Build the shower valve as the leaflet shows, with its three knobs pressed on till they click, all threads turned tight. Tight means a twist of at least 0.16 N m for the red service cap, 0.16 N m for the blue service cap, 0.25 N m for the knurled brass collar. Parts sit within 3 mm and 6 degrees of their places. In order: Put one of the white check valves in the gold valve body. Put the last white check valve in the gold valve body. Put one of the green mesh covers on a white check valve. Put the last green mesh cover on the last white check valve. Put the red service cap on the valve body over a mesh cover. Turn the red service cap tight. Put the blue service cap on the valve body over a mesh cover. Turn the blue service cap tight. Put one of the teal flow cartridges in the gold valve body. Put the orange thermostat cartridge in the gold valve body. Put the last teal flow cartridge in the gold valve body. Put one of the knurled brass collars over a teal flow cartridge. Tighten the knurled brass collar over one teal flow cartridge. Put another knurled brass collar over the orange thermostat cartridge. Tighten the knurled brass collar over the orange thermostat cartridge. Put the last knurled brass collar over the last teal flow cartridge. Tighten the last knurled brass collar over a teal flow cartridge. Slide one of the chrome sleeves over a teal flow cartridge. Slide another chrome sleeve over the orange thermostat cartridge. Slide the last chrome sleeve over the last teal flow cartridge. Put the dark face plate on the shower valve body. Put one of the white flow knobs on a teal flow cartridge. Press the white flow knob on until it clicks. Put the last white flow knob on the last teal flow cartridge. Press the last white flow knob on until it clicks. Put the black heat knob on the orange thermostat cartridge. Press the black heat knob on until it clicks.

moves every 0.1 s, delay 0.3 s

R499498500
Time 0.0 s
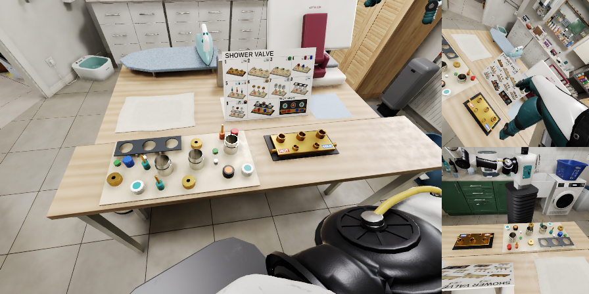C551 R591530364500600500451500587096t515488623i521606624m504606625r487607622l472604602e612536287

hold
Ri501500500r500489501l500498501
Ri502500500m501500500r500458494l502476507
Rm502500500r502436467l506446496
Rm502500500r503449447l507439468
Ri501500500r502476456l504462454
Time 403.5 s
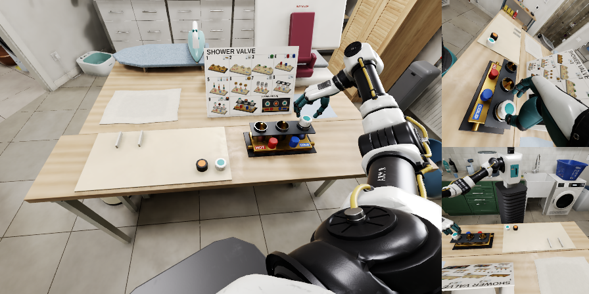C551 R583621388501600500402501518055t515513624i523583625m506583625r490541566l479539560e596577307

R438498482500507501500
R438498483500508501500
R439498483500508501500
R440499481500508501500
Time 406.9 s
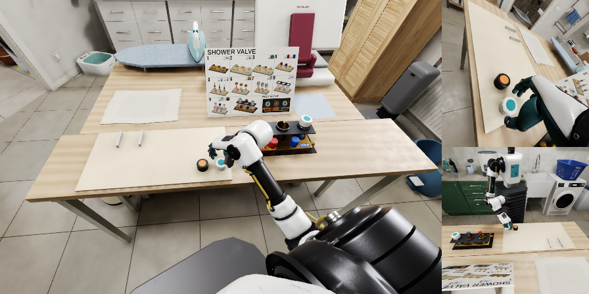C551 R504648351500600500420500561055t515512624i523582625m506582625r490541566l479539560e559631273

R499500500
Rt500506500i500494500m500494500
Rt500512500i500488500m500488500
Rt500512500i500488500m500488500
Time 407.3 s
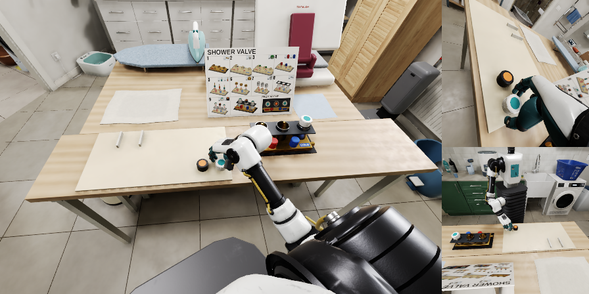C551 R504651351500600500420500561055t515512624i523582625m506582625r490541566l479539560e559631272

Rt500511500m500490500
Rt501504499i500498499m500499499
Rt502515496i499493498m500495497r500500498l500500498
Rt503526493i499488497m500490496r500500497l501500497
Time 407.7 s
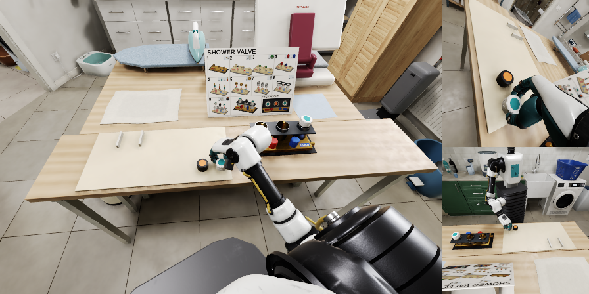C551 R504651351500600500420500561038t515519625i524572626m506572626r490541566l479539560e558631272

Rt502528492i498486497m500487496
Rt502528492i498484497m500486496r500500497l501501497
Rr500500497
Ri498484496l500500498
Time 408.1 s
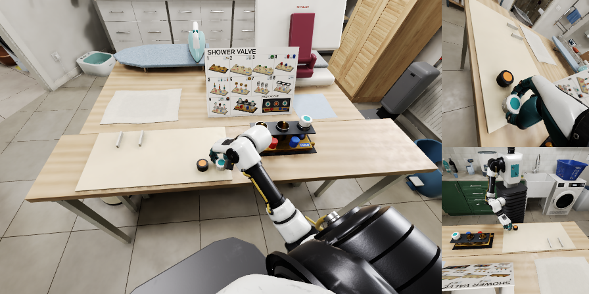C551 R504651351500600500420500561036t515521624i524572625m506572625r490540563l479539557e558631272

Rr500500497l500500498
hold
Rt503529491r500501497l500501498
R499494499
R500487499
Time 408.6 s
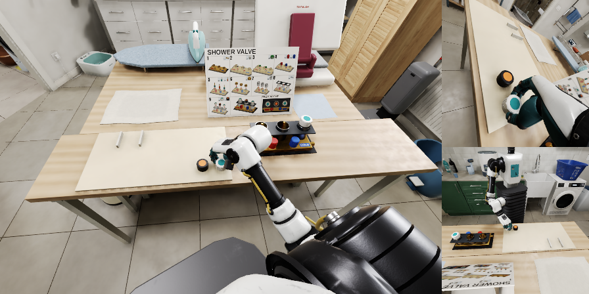C551 R504651351500600500420500561036t515521624i524572626m506572625r490540559l479540554e558631272

R500473499r499501498l500501498
R500459500
R503448503500498500500
R509444508500496500500
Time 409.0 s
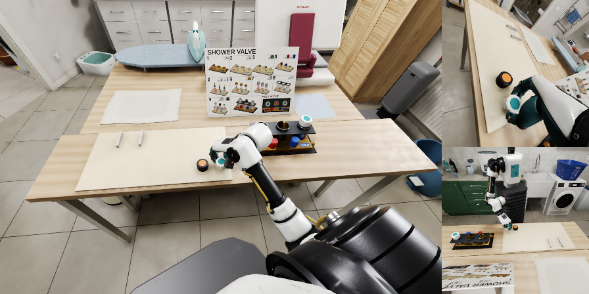C551 R504647350500600500420500561036t515521624i524572626m506572625r490541557l478541552e559630274

R518452515500492500500
R525465522500489500500
R529479526499487500500
R534488530499485500500
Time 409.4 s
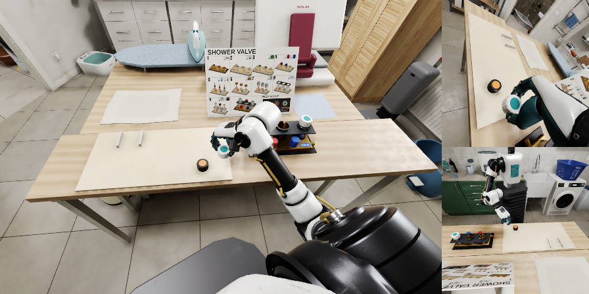C551 R508627354500600501417500556036t515521624i524572626m506572625r490542556l478542551e572620288

R540493535500483500500
R545496540500481500500
R545498541500481501500
R543499538500482501500
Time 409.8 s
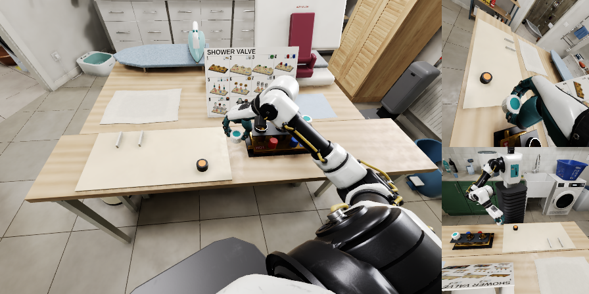C551 R521622365501600500408501539036t515521624i524572626m506572625r490542556l478542551e591597299

R540499535501483500500
R531500526501486500500
R521502517500489500500
R511502508500494499500
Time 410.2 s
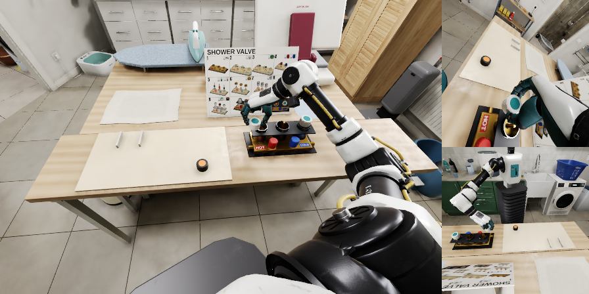C551 R538622380500600500401500516036t515521624i524572626m506572625r490542556l478542551e588592306

hold
hold
hold
hold
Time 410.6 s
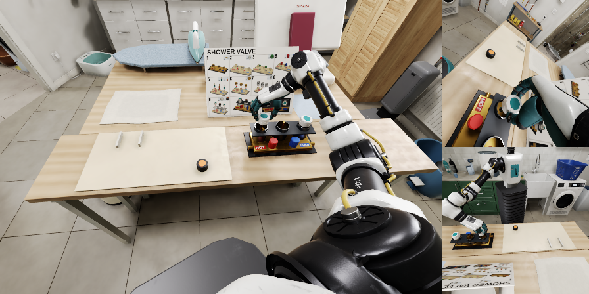C551 R544623385500600500400500506036t515521624i524572626m506572625r490542556l478542551e582592311

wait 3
R499502498
R499507498
R499509499
R500508499
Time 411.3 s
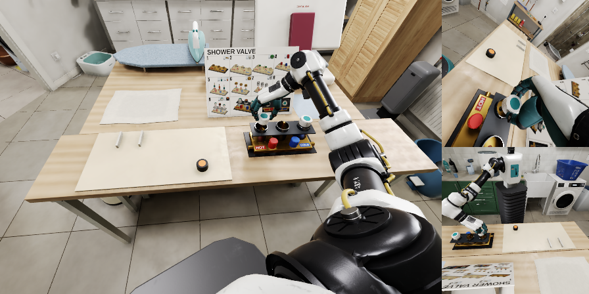C551 R544623385500600500400500506036t515521624i524572626m506572625r490542556l478542551e582593311

R500507499
R500507498
R499504498
hold
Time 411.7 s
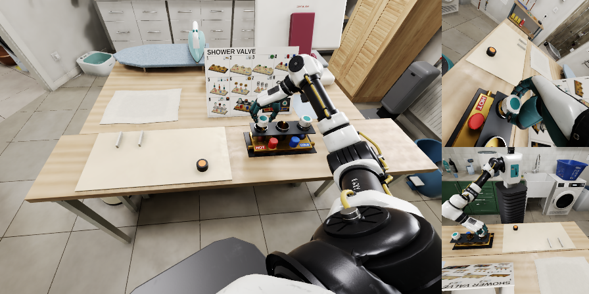C551 R544627386500600500400500506036t515521624i524572626m506572625r490542556l478542551e581594310

hold
hold
Rt502515497i499492498m500493498r500501500
Rt500501500i500499500m500499500r500500499
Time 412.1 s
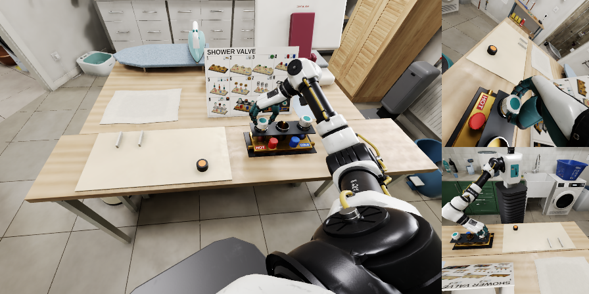C551 R544629385500600500400500506037t515520624i524572626m506572625r490542556l478542551e581595310

Rt500498500i500502500m500502500r500499500
Rt500496500i500504500m500504500r500499500
Rt500493500i500508500m500508500r500499502l500499501
Rt500494500m500507500r500499506l501498505
Rt500497500i500503500m500503500r500499505l500499504
Rt500501500l501498504
Rr500501504l500499504
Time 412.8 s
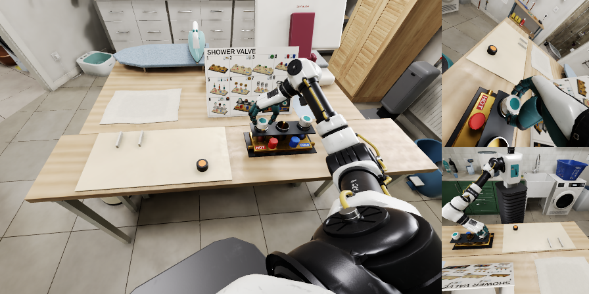C551 R544629385500600500400500506049t515515625i524578626m506578625r490541557l478541551e581595310

Rt500501500r500500504l501499504
R500495498r500501503l500501503
R500488498r500500502l500500502
R501484498t500512500i500488500m500488500l500500501
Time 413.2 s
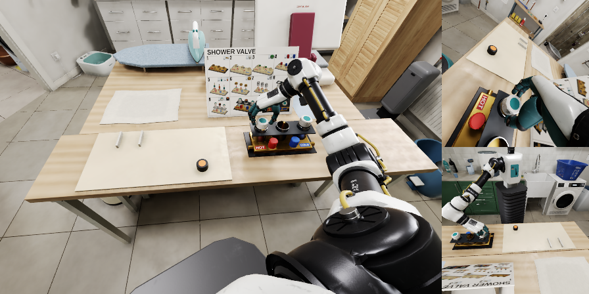C551 R544629385500600500400500506051t515514624i524580626m506580625r490540563l478539557e581595310

R500483498
R500487498t500512500i500487500m500487500
R499490499t500510500m500494500
R499494499t500504500i500494500m500494500
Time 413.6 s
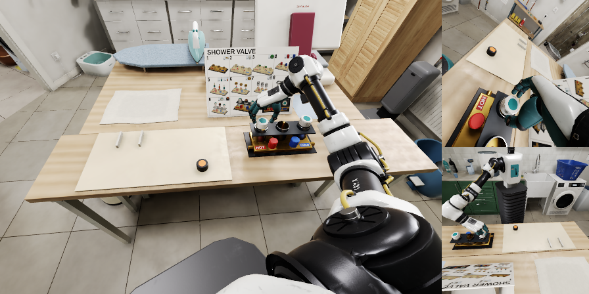C551 R544625385500600500400500506040t515519625i524574626m506574626r490540566l478539560e582593311

Rt500504500
Rt501506498i499495498m500495498l501500499
Rt500501499i500499499m500499499l501500500
hold
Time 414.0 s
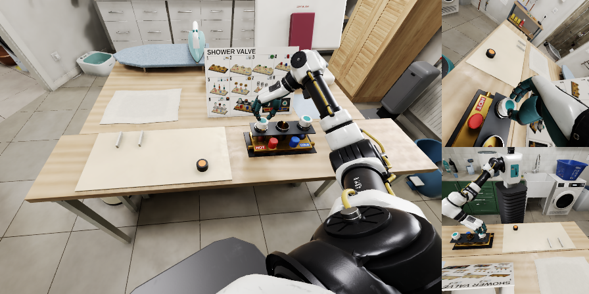C551 R544622385500600500400500506019t515530625i524563626m506564626r490540566l478539560e582592311

R500499499t499498501m500501501
Ri500501501
R500500498
R500500498
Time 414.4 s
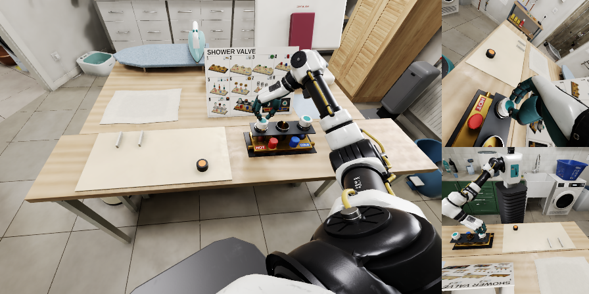C551 R544622385500600500400500506015t515532624i524561625m506561625r490540566l479539560e582592311

R500501498
R499502499
R499505499
R499508499
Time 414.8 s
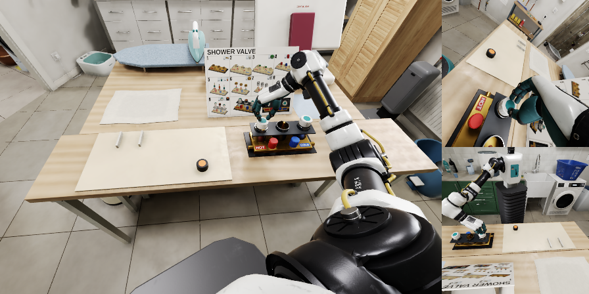C551 R544623385500600500400500506016t515532624i524562626m506562625r490540566l479539560e582592311

R500511498
R500516498
R500520499
R500522500t501501500
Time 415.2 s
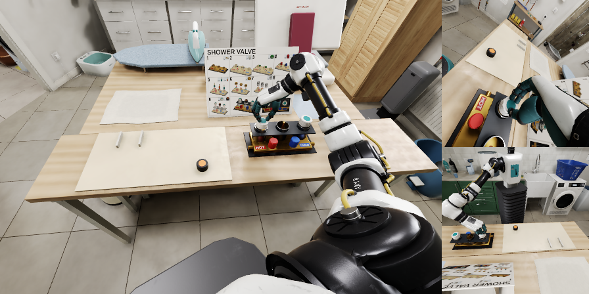C551 R544624386500600501400500506016t515531625i524562625m506562625r490540566l479539560e582593311

Rm500501501
Rt501502500
Rm500502501
hold
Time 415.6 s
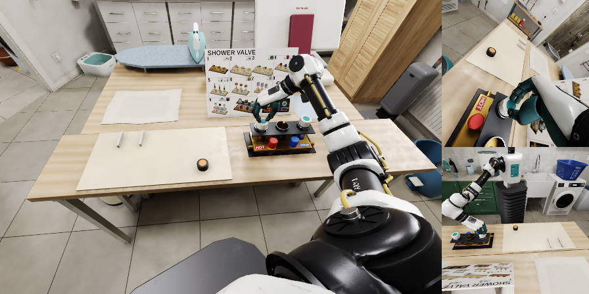C551 R544625387500600502400500506016t515531624i524561625m506561625r490540566l479539560e582594313

R501520500t501499500i500505501m500506501
R500513499t501498500i500506501m500507501
R500505498i500506501m500507501
R499497498t501497501i500506501m500506502
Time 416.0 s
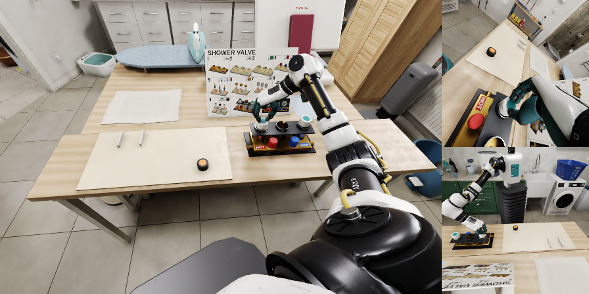C551 R544625387500600502400500506016t515531624i524562625m506561625r490540566l479539560e581594314

R498491497t501490501i500512501m500510501
R492488494t500481500i500525500m500523500
R486488490500502500500t500484500i500516499m500516499
R473491482500504500500i500507499m500507499
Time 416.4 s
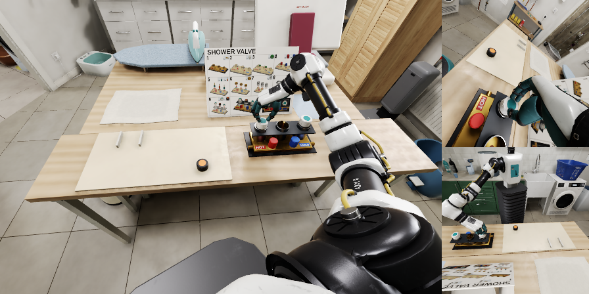C551 R544624385500600500400500506026t515528625i524568626m506569626r490540566l479539560e582593310

R463494476500505500500i500498500m500498500
R454496471500506500500
R450498468500507500500
R448499467500508500500
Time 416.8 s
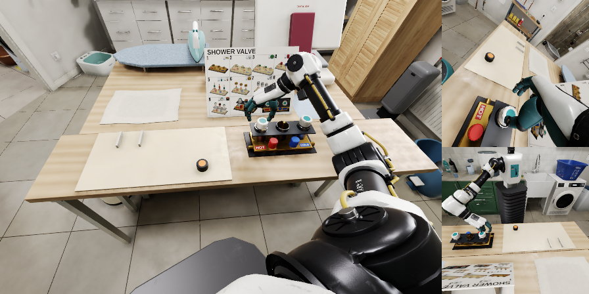C551 R535621380500600500401500510056t515512625i523583625m506583625r490540566l479539560e584594308

R448499467500508500500
R448498467500508501500
R448499468500507500500
R449501468500507500500
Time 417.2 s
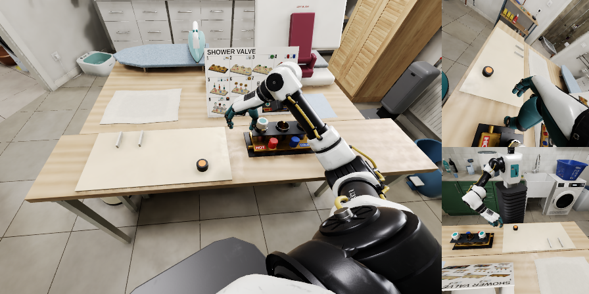C551 R516621368500600500402500520056t515512625i523582625m506582625r490540566l479539560e578604304

R450505469500507500500
R456517472500506500500
R462531476500505500500
R475542484500504499500
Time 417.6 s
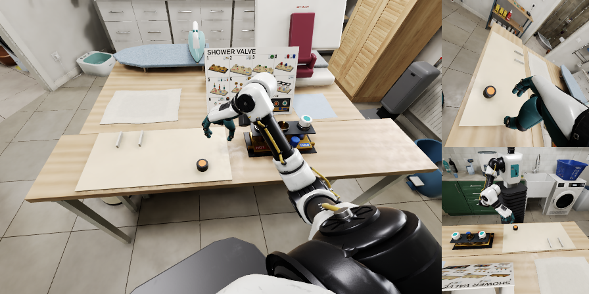C551 R497622356500600500404500530056t515512625i523582625m506582625r490540566l479539560e554621297

R487546491
R496539496
R499528498
R500513499
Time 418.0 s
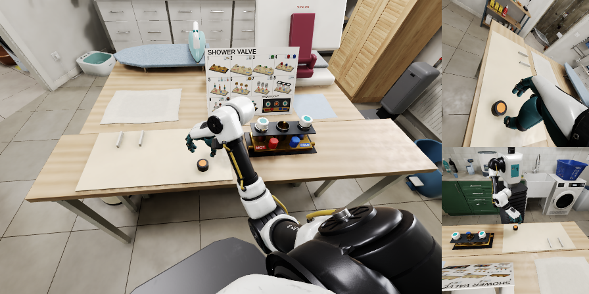C551 R487636350500600499406500535056t515512625i523582625m506582625r490540566l479539560e535630282

hold
hold
R499498499
hold
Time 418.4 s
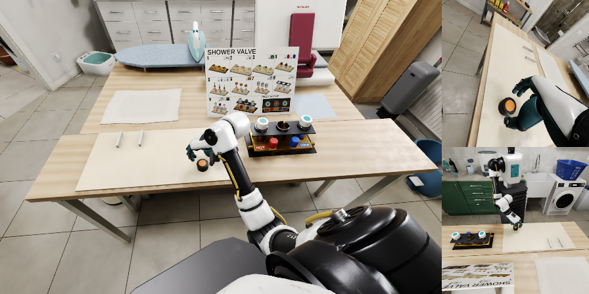C551 R486644349500600500406500535056t515512625i523582625m506582625r490540566l479539560e535632278

R499502499
R500508500
R500514500
R500515500
R500512499
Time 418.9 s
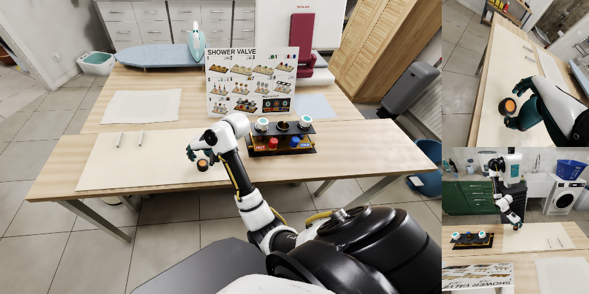C551 R486645349500600500406500535056t515512625i523582625m506582625r490540566l479539560e535632277

hold
hold
hold
Rt500511500i500489500m500489500
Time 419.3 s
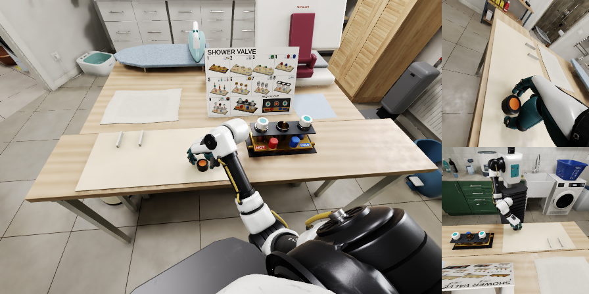C551 R486651349500600500406500535056t515512625i523582625m506582625r490540566l479539560e536632276

R499499499t500512500i500488500m500488500
Rt500511500i500488500m500488500
Rt500501500i500498500m500498500
Rt500509498i500496499m500496498l500500499
Rt501521495i499492498m500492497r500500497l500500498
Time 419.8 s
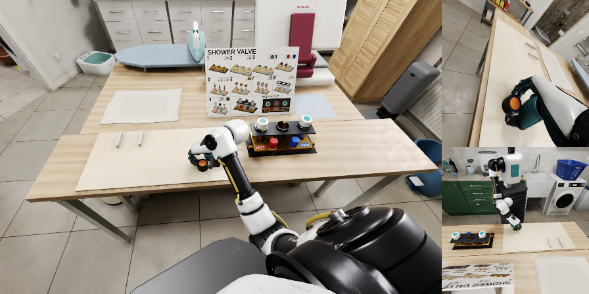C551 R486651349500600500406500535039t515519625i524573626m506573626r490540566l479539560e536632276

Rt503530491i498487496m500487495l501500497
Rr500500497
Rt503529491i498484496m499485495r500500497l501501497
hold
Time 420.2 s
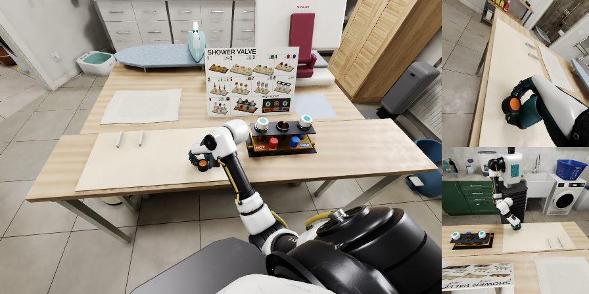C551 R486651349500600500406500535037t515520624i524572625m506572625r490540564l479539558e536632276

Rr500500497l500500498
Rr500500497l500500498
hold
R500497499r500501497l500501498
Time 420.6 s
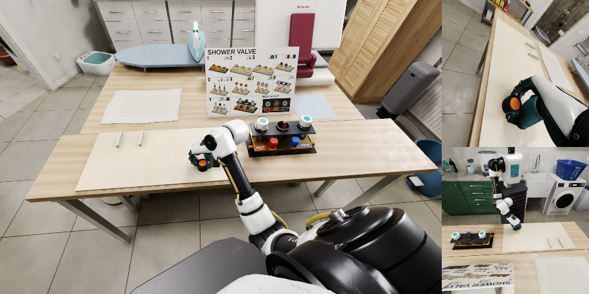C551 R486651349500600500406500535036t515521624i524572625m505572625r490540560l479540555e536632276

R500492499
R500484499
R499470499r499501499l500501499
R499457499
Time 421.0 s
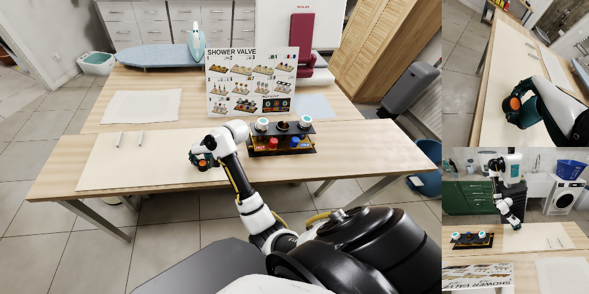C551 R487650349500600500406500535036t515521624i524572625m505572625r490541557l479540552e536632276

R502447500
R507444502500499500500r500502499l500501499
R518448507500497500500
R530456513500495500500
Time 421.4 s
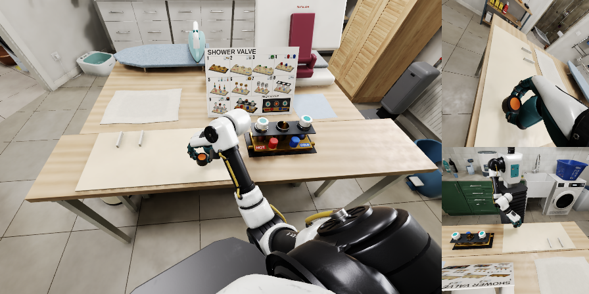C551 R487636349500600500406500535036t515521624i524572625m505572625r490542556l478541551e534630282

R541472518500494500500
R545484521500494501500
R549493522500493501500
R550497523499493501500
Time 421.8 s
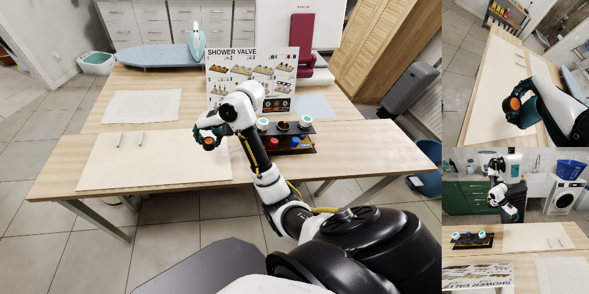C551 R497619354500600501405500530036t515521624i524572625m505572625r490543556l478542551e553621298

R552498523500493500500
R552498524500493500500
R553498524500493500500
R552498524500492500500
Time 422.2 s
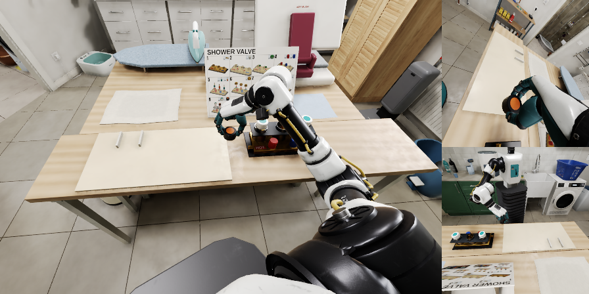C551 R515618363500600500402500521036t515521624i524572625m505572625r490543556l478542551e583602303

R552499524500492500500
R552498524500492500500t501528491
R552498524500493500500
R552499525501493499500
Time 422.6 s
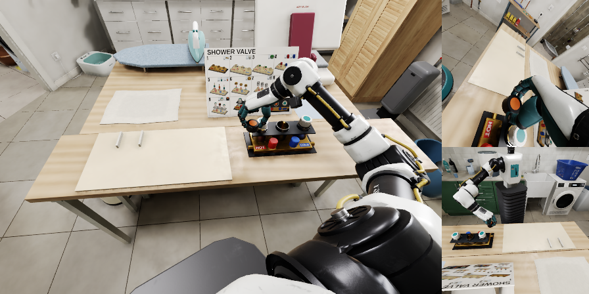C551 R536618373500600500401500511036t515521624i524572625m505572625r490543556l478542551e595586304

R549502523501493499500
R545504520500493499500
R534508514500494499500
R519511508
